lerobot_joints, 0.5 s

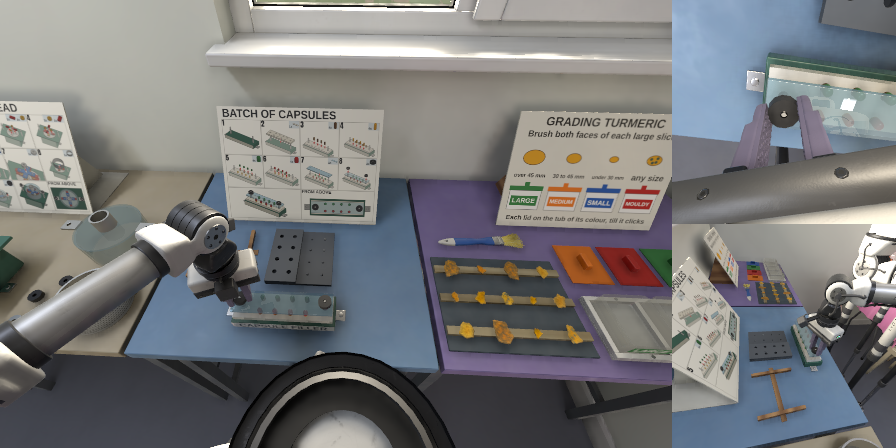R joints -107 98 94 136 87 82 131, 497 214 72, 0 0 -100, 37 -93 0, 25. Torso joints 617. Base. Camera 248 4 605, 65 3 -76, 5 -100 0
{"j1.pos": -107.5, "j2.pos": 98.2, "j3.pos": 93.7, "j4.pos": 136.0, "j5.pos": 86.7, "j6.pos": 81.6, "j7.pos": 130.6, "grip.pos": 23, "t1.pos": 616.7, "forward.pos": 0.0, "left.pos": 0.0, "turn_left.pos": 0.0}

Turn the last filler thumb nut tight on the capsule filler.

{"j1.pos": -107.7, "j2.pos": 98.8, "j3.pos": 92.4, "j4.pos": 136.0, "j5.pos": 85.4, "j6.pos": 82.1, "j7.pos": 130.4, "grip.pos": 38, "t1.pos": 616.7, "forward.pos": -0.1, "left.pos": 0.1, "turn_left.pos": 0.0}
